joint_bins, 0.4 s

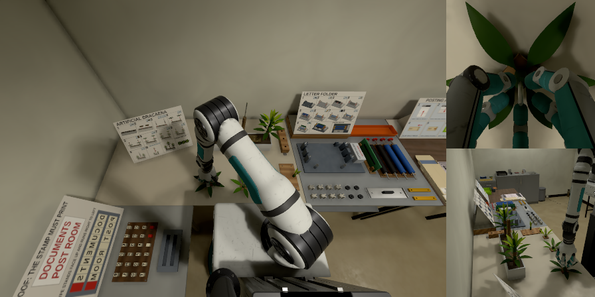R joints -38 63 106 1 11 -40, 414 278 66, 0 0 -100, 23 97 0, 28, tips 0 -22 147, 20 -6 147, 13 18 147, -13 18 147, -21 -7 147. Torso joints 866. Base. Head 0 57. Camera 12 190 1048, 54 0 -84, 0 -100 0

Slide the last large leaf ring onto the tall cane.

128 142 118 129 124 127 46 128 128 128 128 128 128 128 128 128 128 128 128 128 128 128 128 128 128 128 128 128
